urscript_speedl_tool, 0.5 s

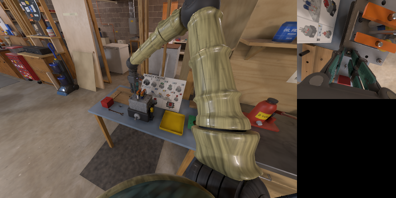R -118 468 721, 0 100 0, -38 0 -93, 21. Base. Head -32 38. Camera 683, 0 62 79, 100 0 0

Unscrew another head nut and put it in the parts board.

speedl(in_tool([0.012, -0.027, -0.002, 0.00, -0.01, 1.90]), a=5)
rq_move(233)
set_base([0.000, 0.000, 0.000])
set_head([0.00, 0.00])
